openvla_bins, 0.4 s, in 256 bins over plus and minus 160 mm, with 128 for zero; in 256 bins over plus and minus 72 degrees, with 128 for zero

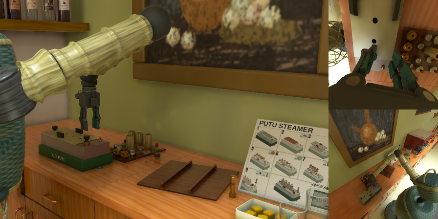R -329 70 1604, -1 98 18, 80 -10 60, 42. Base. Camera 536, 1 -98 -19

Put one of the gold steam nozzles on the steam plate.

147 134 198 128 118 127 97 128 128 128
